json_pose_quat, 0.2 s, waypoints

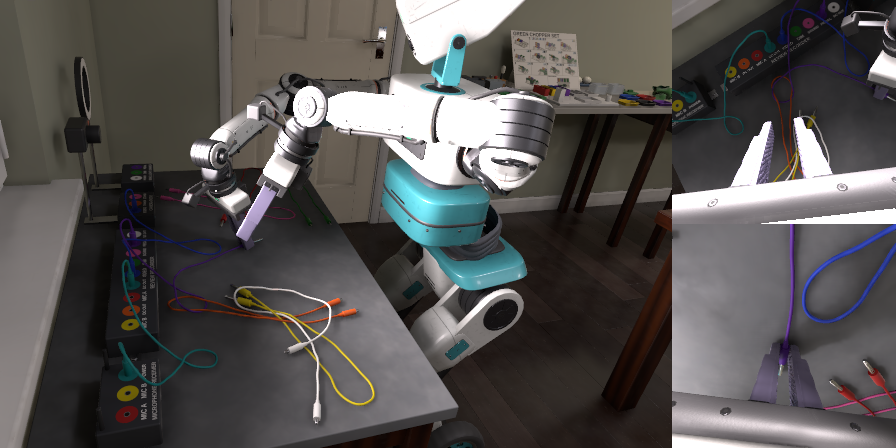R 498 -55 735, -32 -14 -94, 41 -91 0, 13. L 535 202 921, 39 -17 -91, -42 -91 -1, 30. Base. Camera 668 994 1370, -31 -82 -47, -95 31 9
{"right": {"position": [0.498, -0.055, 0.735], "rotation": [0.036, 0.963, 0.204, -0.171], "gripper": 0.013}, "left": {"position": [0.535, 0.202, 0.921], "rotation": [0.044, 0.953, -0.211, 0.213], "gripper": 0.030}, "base": [0.000, 0.000, 0.000]}

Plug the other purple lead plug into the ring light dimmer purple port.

{"right": {"position": [0.499, -0.056, 0.754], "rotation": [0.034, 0.963, 0.205, -0.172], "gripper": 0.000}}
